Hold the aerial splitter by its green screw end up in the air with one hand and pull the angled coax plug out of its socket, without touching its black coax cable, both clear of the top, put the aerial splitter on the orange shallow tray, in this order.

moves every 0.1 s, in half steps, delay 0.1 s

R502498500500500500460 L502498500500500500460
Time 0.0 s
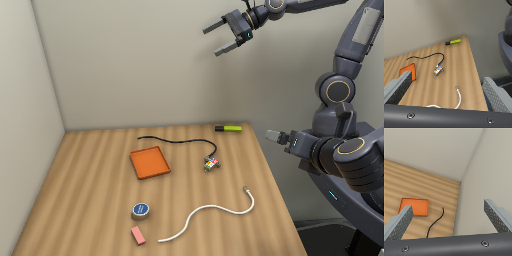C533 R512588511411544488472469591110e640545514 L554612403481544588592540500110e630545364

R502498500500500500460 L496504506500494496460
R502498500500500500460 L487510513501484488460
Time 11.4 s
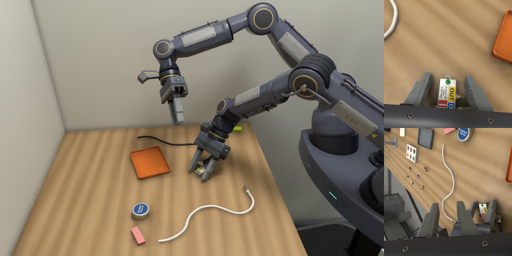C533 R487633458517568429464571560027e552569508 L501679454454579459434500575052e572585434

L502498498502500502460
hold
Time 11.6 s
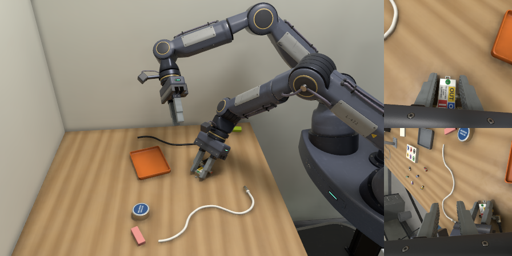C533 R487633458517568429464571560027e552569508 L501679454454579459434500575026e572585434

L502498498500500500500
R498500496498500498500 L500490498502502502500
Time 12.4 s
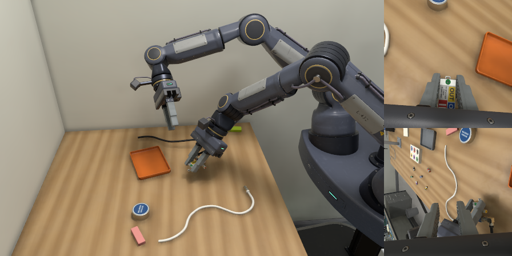C533 R483635455523564427468576556027e545578506 L494668449442578476444483581024e575573424

R479518477493498488500 L430440444527522518500
R487516477491498489500 L437444450527522518500
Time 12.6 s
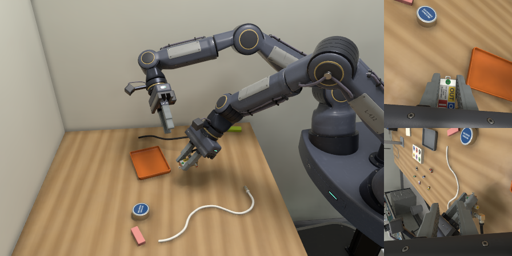C533 R480637454528561426471579554027e541585504 L487661444436576488452473583024e575568416

R492514474491498489500 L443446455525522518500
R499512478493498490500 L454452465523518517500
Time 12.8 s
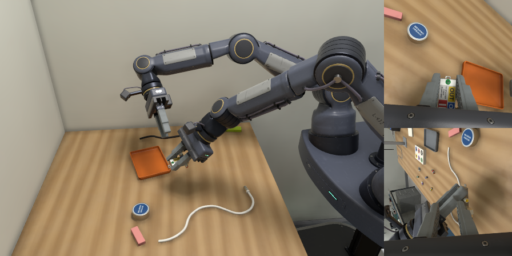C533 R478639451531558424474582552027e537592502 L480656439431572500460462583024e575566407

R505508482496498492500 L466462474519514513500
R507506488498498494500 L479472483513510509500
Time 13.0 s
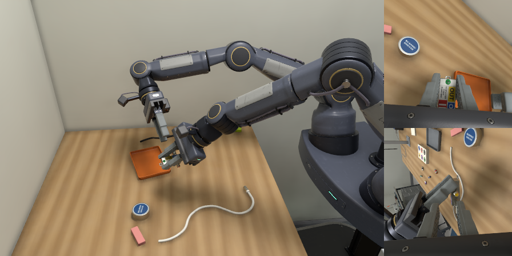C533 R477640449533555423477584549027e536597500 L474651435427567511469453582024e575565401

hold
hold
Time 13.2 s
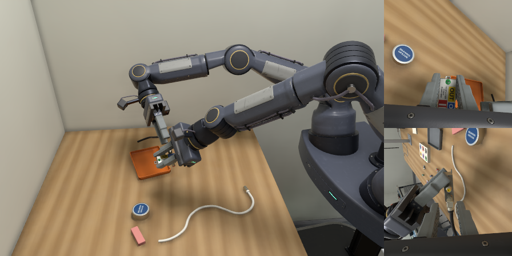C533 R478641448535553423478585548027e535598499 L472648433425564517473448581024e575565397

hold
hold
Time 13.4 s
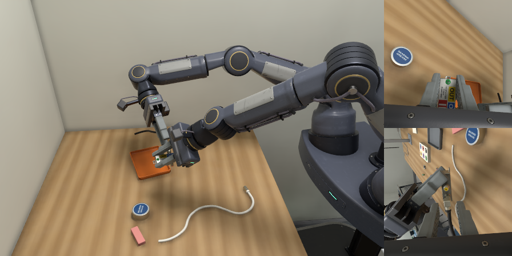C533 R478641447536553423478585548027e535599499 L471648433425564518474447581024e575565396

hold
hold
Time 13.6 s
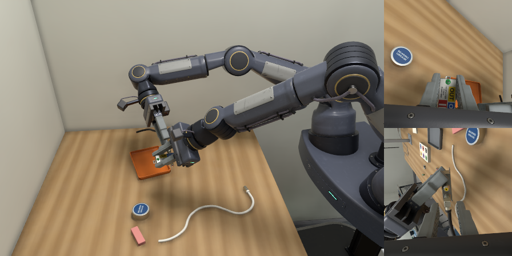C533 R478641447536553423478585548027e535599499 L471648433425564517474447581024e575565396

L504500498
hold
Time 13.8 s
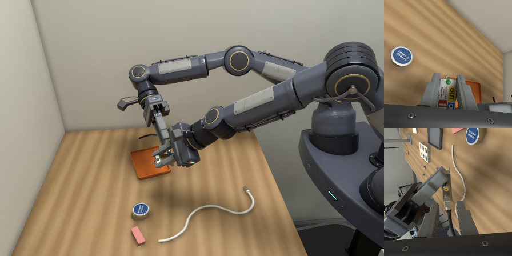C533 R478641447536553423478585548027e535599499 L471648433425564517474448581024e575565396

hold
hold
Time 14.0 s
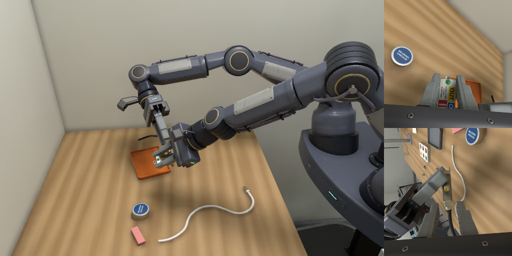C533 R478641447535553423478585548027e535599499 L471648433425564517474448581024e575565396

hold
hold
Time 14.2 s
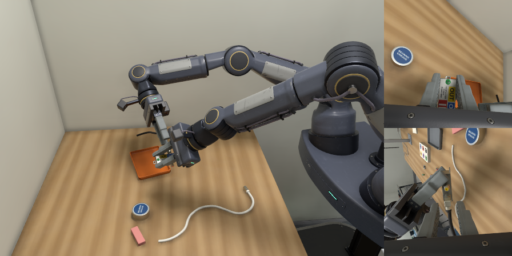C533 R478641448535553423478585548027e535599499 L471648433425564517474448581024e575565396

hold
R511508483
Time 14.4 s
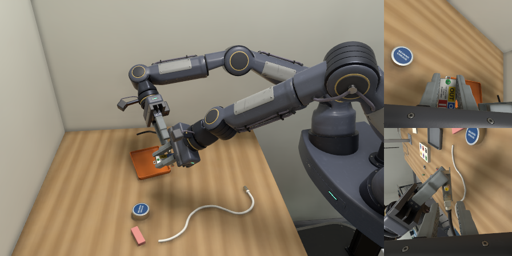C533 R478641448535553423478585548027e535599499 L471648433425564517474448581024e575565396

R518518469
R518518467
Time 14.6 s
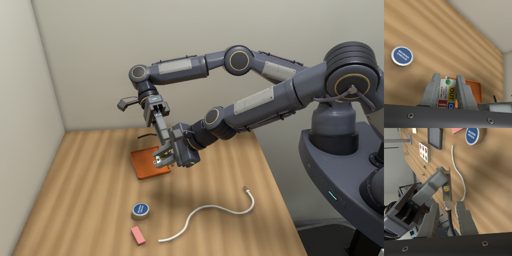C533 R478642447536553423479585548027e535598499 L471648433425564517474448581024e575565396

R515512477
R509506487
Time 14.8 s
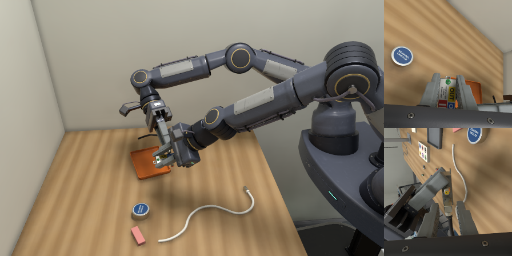C533 R480644443536553423478585548027e536596498 L471648433425564517474448581024e575565396

hold
hold
